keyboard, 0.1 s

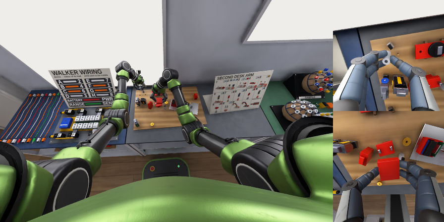R -55 679 472, -4 100 -8, 100 4 7, 37, tips 0 -26 144, 12 28 146, -12 28 146. L -213 707 612, -4 98 20, 98 7 -16, 3, tips 0 10 144, 12 -10 146, -12 -10 145. Base. Camera 1522, 0 87 49, 100 0 0

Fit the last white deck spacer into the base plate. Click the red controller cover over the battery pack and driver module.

R> d27 f2 i2 e3 x15 L> d14 f2 w6 i4 e9 j2 x3 thumb 0 1 1
